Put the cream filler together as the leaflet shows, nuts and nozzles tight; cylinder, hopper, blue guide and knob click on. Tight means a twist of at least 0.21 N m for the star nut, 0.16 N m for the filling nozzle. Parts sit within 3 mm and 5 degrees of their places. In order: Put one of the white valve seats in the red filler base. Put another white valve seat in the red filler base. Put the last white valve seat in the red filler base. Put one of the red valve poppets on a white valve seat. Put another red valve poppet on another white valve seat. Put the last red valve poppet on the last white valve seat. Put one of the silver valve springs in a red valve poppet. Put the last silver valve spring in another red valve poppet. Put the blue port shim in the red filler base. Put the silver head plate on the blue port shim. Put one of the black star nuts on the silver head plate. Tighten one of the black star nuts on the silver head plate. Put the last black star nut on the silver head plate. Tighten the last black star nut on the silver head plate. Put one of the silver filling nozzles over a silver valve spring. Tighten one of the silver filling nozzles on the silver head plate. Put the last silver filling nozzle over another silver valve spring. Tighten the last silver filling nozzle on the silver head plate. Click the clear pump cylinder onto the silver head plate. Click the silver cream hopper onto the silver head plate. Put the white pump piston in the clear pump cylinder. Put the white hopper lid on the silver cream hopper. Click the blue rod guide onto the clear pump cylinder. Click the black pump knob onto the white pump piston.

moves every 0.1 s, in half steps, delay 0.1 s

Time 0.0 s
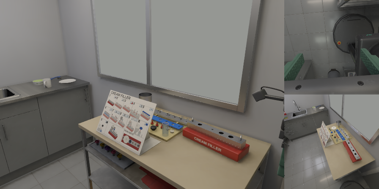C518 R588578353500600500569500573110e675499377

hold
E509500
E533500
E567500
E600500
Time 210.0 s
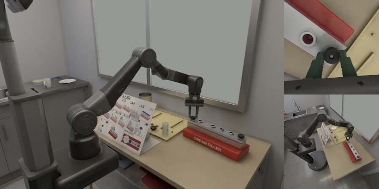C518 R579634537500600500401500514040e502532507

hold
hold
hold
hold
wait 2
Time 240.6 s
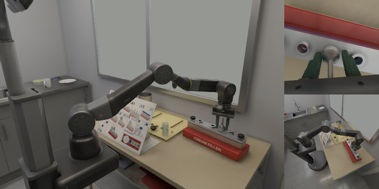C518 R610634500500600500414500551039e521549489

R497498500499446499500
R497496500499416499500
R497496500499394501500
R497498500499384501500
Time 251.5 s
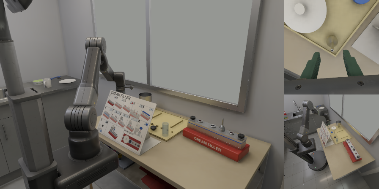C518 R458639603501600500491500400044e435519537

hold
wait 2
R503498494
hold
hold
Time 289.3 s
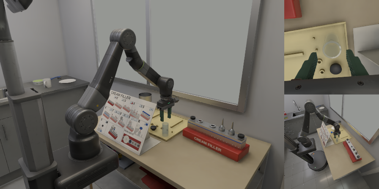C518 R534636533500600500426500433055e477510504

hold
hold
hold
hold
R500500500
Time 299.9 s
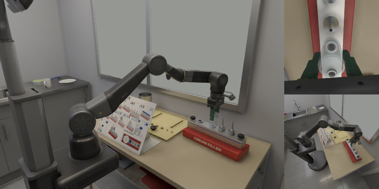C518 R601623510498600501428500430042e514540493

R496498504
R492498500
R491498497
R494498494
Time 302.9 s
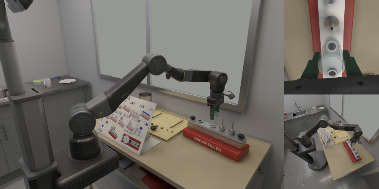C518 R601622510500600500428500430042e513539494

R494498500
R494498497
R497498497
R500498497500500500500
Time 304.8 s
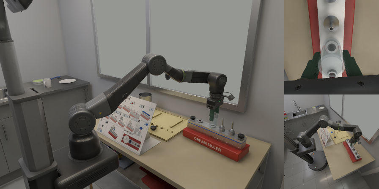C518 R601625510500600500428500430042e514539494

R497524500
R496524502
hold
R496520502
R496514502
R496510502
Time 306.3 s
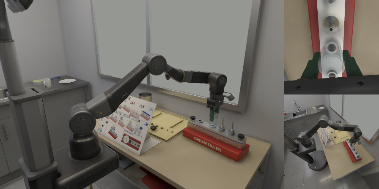C518 R601625510500600500428500430042e513539494

hold
hold
hold
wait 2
R497482500
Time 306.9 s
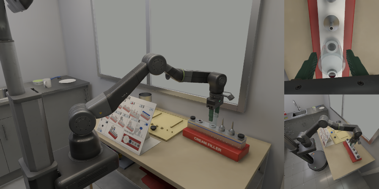C518 R601624510500600500428500430056e513539494

R497464500
R497444500
R493438504500498500500
R478440523500492500500
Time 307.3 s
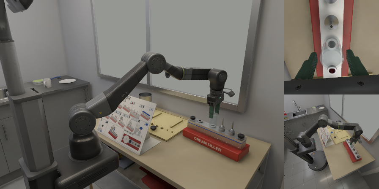C518 R601616510500600500428500430056e512536493

R460450548500486500500
R444472571500478500500
R434494584500474500503
R430506588500472500500
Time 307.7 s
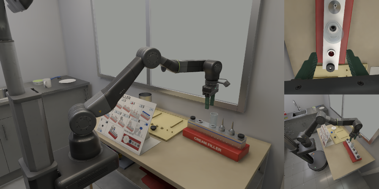C518 R592608522500600500438500422056e504529499

R429506587500472500504
R430506585500472500500
R431506587500472500500
R430508588500474500500
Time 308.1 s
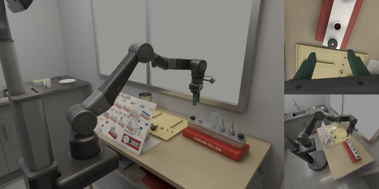C518 R578610541500600500455500410060e495525507

R430506588500474500500
R430506585500472500500
R431506587501472501503
R431508587501472501500
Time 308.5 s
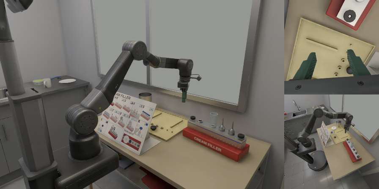C518 R563612560500600500475500403060e487524515

R431508587500472500504
R430506585500472500500
R430506585500472500500
R431506587501474501500
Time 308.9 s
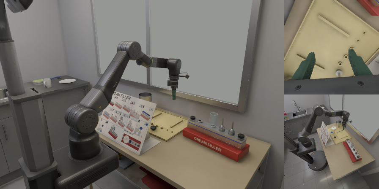C518 R549613579500600499495499400064e480526524

R431506587501474501500
R431508587500472500500
R431506587501472499503
R433508585503472500500
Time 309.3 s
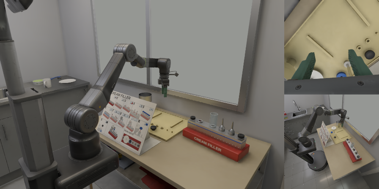C518 R535615598500600499516499401064e473531534

R433506585501472501504
R433508585500472500500
R431506587500472500505
R431506584500472500500
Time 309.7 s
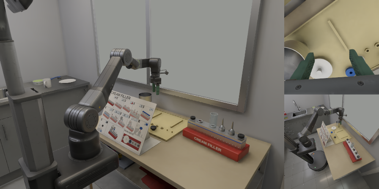C518 R520617617500600500536499407069e466540545

R433508582501474501500
R438512577501476501500
R447518568501478501500
R466524542501486499500
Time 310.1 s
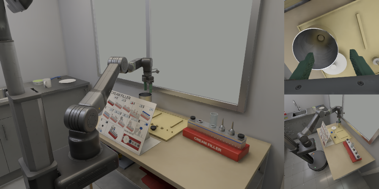C518 R507619635500600499553500415069e460556555

R485526516501494499500
R497514500
hold
hold
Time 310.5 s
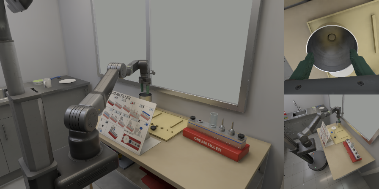C518 R503624639500600500557500418069e459559557

R500498497
R500500497
R501510496
R503520494
R503532494
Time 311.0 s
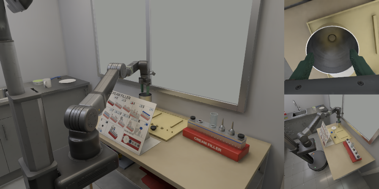C518 R504626639500600500557500418069e459559557

R501538496
R500534497
R500524497501500501517
R500512497
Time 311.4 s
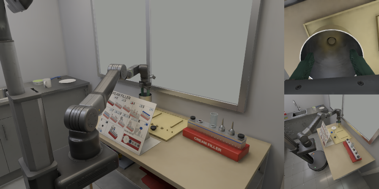C518 R504634639500600500557500418069e460561558

R501502496500500500500
hold
hold
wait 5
R501496493
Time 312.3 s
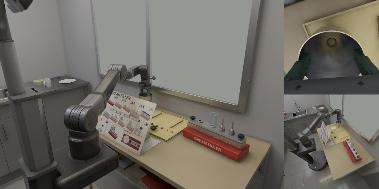C518 R504634639500600500557500418084e460562558

hold
hold
hold
R500480497
R501460496
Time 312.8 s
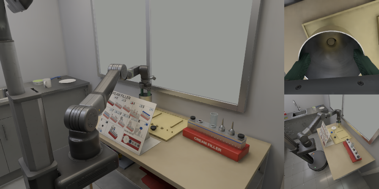C518 R504634638500600500557500418084e460561557

R503436491
R510426484
R529434458
R551452429
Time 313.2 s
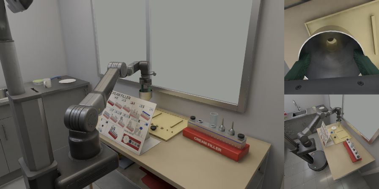C518 R506622636500600500557500418084e461553554

R563464411
R566470408
R566474408
R567476409
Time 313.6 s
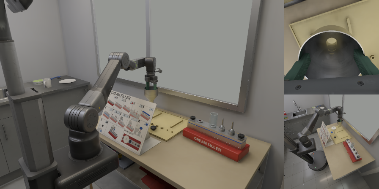C518 R519615618500600500557500418084e467537542

R566476408500498500500
R566474408
R566474408
R566476411
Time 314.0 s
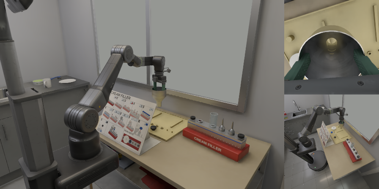C518 R533611599500600501557501418084e473527531

R566476411
R566476408
R566476408
R564476409
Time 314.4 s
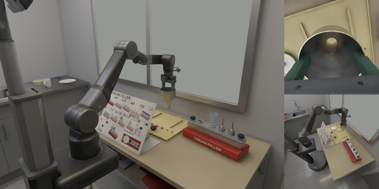C518 R548606580500600501557501418084e480522521

R566476411
R566474411
R564476409
R564476409
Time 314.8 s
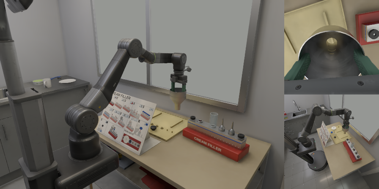C518 R562602561500600501557501418084e486520512

R564476409
R566476411
R564478412
R563482414
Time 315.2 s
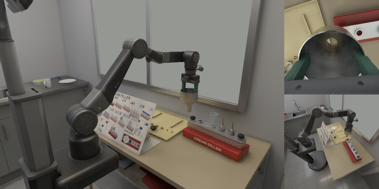C518 R576597542500600501557501418084e494522503

R553506424
R542532438499498499500
R523542467
R505534489500500500500
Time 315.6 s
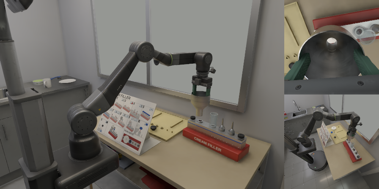C518 R588601527500600500558500419084e501526499

R497516500
hold
hold
R494502503
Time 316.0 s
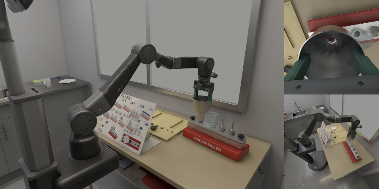C518 R588605526500600500558500418084e501526499

R493506504499500499500
R493506504
R496504502
hold
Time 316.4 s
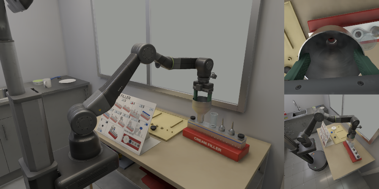C518 R587606527500600500558500418084e501526500

R499498501
R496496502
R493496502
R493496499
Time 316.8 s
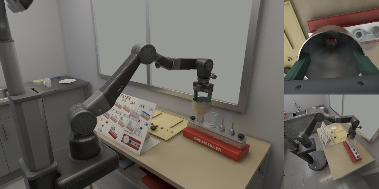C518 R587607527500600500558500418084e501526500

R496496496
R497496494
R501496496
R503496500
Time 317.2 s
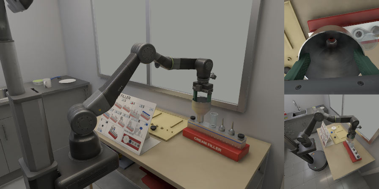C518 R587607527501600500558500418084e501526499

R502498504
R496498504
R493498504
R494496500
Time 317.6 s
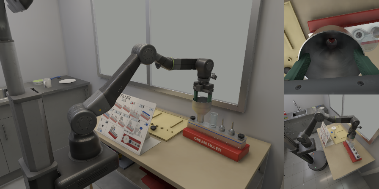C518 R588607527500600500558500418084e501527500

R496498496
R497502497
R497504497
R497504500
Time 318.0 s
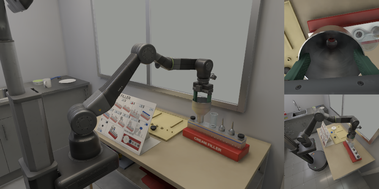C518 R587608527500600500558500418084e501527500

R497502500
R497500500
hold
hold
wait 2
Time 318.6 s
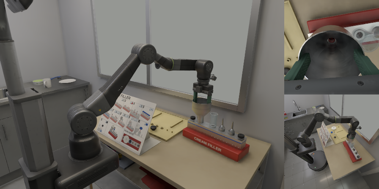C518 R587609527500600500558500418084e501527500

R494500503
hold
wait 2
R496506502
R496512502
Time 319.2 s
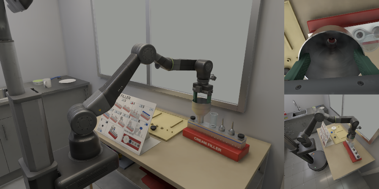C518 R587609527501600500558499418084e501527500

R496516502
R496522502
R496526502
R496528502
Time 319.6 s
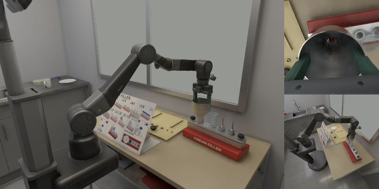C518 R587609527501600500558500418083e502527500

R494528503
hold
R494522503
R494518503
R493510504
R493504504
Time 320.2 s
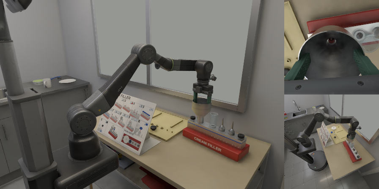C518 R587609527501600500558500418083e501527500

R493500504
R493494504
hold
hold
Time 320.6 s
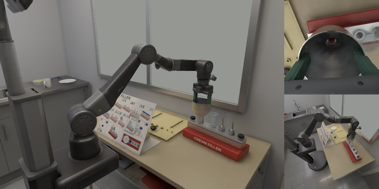C518 R587609527500600500558500418084e501527500

R493494504500500500490
R493494504500500500490
R493494504500500500490
hold
R497496500500500500496
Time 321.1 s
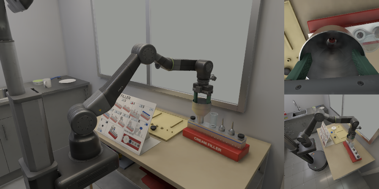C518 R587609528500600500558500418073e501526500

R499498499500500500500
hold
hold
hold
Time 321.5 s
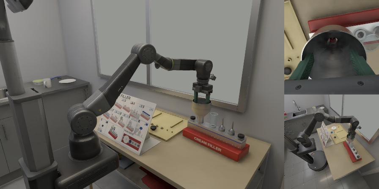C518 R587609528500600500558500418070e501527500

hold
R497482500
R496462499
R494440500
R489432503500498500495
R461442521500490500500
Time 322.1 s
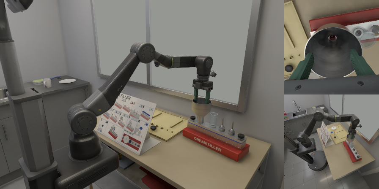C518 R586600528500600500558500418070e499524499

R432462537500482500490
R411490548500478500500
R405516550500478500494
R405530550500478500500
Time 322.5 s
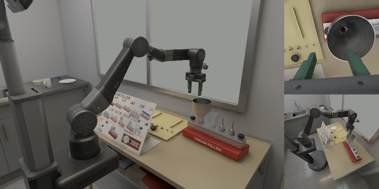C518 R572594536500600500568500427054e487514501

R405532550500476500495
R405530550500476500500
R405530550500476500494
R405530550500476500500
